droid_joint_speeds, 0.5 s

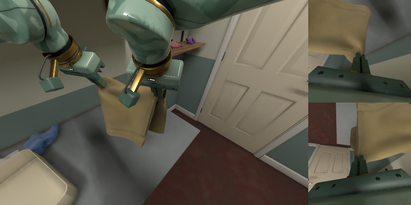R joints 146 10 -104 110 -103 96 -100, 415 -12 376, 47 -11 -87, 27 96 3, 3. L joints 131 52 -96 121 124 -96 84, 467 183 377, 47 -13 -87, 27 96 0, 4. Torso joints 330. Base. Head 0 40. Camera 154 0 555, 77 0 -64, 0 -100 0

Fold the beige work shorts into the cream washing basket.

[0.06, 0.09, -0.03, 0.10, -0.12, -0.12, -0.19, 0.99, 0.18, 0.03, -0.05, 0.23, -0.09, -0.04, 0.51, 1.00, 0.000, 0.000, 0.000, 0.000, 0.00, 0.00]
